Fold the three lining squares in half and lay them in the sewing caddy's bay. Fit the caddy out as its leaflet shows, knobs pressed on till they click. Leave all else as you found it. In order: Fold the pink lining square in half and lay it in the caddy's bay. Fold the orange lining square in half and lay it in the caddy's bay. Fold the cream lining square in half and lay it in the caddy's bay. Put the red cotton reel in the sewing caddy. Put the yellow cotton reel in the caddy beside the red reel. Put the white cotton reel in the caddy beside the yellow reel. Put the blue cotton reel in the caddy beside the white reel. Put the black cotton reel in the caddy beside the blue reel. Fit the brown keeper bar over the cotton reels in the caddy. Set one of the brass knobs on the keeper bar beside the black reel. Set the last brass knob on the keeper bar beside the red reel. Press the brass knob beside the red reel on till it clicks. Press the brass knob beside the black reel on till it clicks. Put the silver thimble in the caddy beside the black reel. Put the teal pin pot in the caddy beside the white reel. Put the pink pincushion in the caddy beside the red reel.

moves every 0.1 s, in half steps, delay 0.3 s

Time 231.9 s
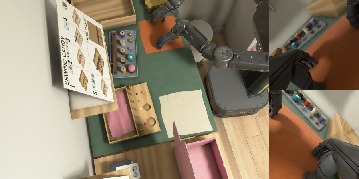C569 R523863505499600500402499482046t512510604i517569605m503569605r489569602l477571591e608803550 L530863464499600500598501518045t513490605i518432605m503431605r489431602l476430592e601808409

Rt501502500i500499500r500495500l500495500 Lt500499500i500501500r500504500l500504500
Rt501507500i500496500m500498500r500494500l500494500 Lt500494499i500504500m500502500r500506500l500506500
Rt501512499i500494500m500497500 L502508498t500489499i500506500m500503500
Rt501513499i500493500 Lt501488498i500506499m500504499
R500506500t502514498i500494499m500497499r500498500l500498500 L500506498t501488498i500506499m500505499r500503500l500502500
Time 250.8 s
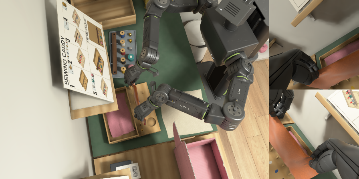C569 R484810378497600499411497454000t513537602i517549605m503549605r490545602l476547591e518768465 L494811337497600498589504545000t513463602i517451604m503450605r489454602l476452592e588769321

R488500500500498502500 L488500500500496502500
R484502499 L484502499498496502500
R478504498497498504500 L478502498498494502500
R476506497 L474504497497494504500
R474508497497498504500 L474506497497492504500
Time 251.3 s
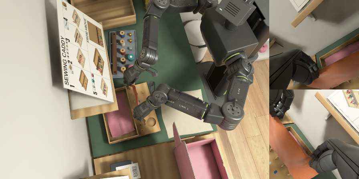C569 R483811377497600499411496454000t513537602i517549605m503549605r490545602l476547591e518769464 L493811337496600498588504547000t513463602i517451604m503450605r489454602l476452592e586769321

R474508497497498504500 L474508497497492504500
R476510495497498504500 L475508495497492504500
R478510496497498504500 L476510497499492504500
R478512498497498504500 L476512497497492504500
R478512498497496504500 L478512498
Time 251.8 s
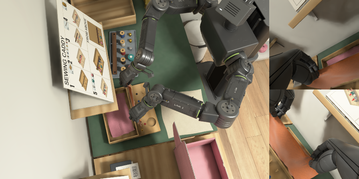C569 R477812376495600497412494453000t513537602i517549605m503549605r490545602l476547591e518771463 L487812336494600496586507551000t513463602i517451604m503450605r489454602l476452592e582770324

R480514498497496504500 L478512498497494504500
R480516498497496504500 L480514498
R482518498 L480518498500494502500
R482520500497498504500 L480520498500494502500
R482522500497498504500 L480522500
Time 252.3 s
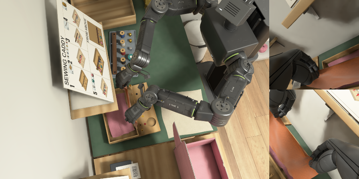C569 R472815375493600495413491451000t513537602i517549605m503549605r490545602l476547591e517774462 L482815334493600495583509555000t513463602i517451604m503450605r489454602l476452592e577771326

R484524501497498504500 L482524500498496502500e477506514
R487524502497496504500 L485524501498496502500
R492524500 L492524500498494502500
R496526501499498504500 L496524501
R498526502 L498526502500494502500
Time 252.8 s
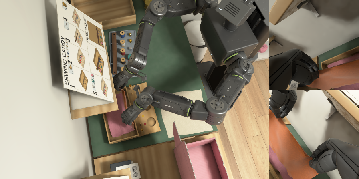C569 R468820374491599494415489449000t513537602i517549605m503549605r490545602l476547591e516777461 L477820334492600494581510558000t513463602i517451604m503450605r489454602l476452592e573772328

R500526502 L498524502
R501524504498500502500 L500522502500496500500
R501518504 L502518502500496500500
R501512504 L502514502
R502506502
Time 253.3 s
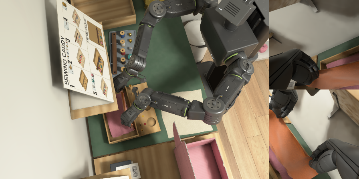C569 R467826374489599493415487449000t513537602i517549605m503549605r490545602l476547591e515780461 L476826333492599494579511560000t513463602i517451604m503450605r489454602l476452592e571775329

hold
hold
hold
hold
hold
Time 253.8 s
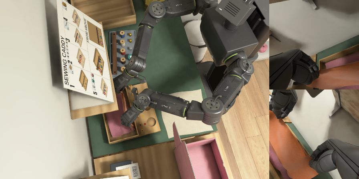C569 R467828374489599493415486449000t513537602i517549605m503549605r490545602l476547591e515781462 L476828333492599494578511561000t513463602i517451604m503450605r489454602l476452592e571775329

L502496502
L503496505
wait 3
R505500505 L504498503
R509500506 L507500504
R513502507 L511502504500498500500
R517504507500500502500 L515504505
R515510507 L513508505
